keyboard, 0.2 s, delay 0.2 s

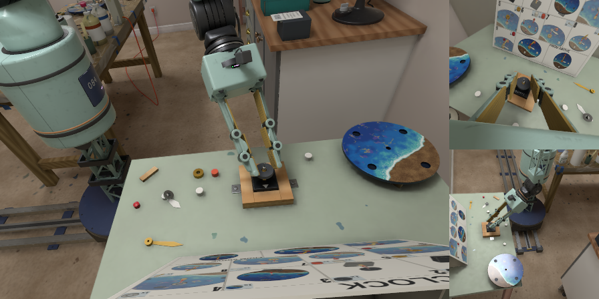R 38 410 370, 25 66 -71, -94 0 -34, 38. Camera 493, -7 70 71, 99 11 0

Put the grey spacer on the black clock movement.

> f8 x6
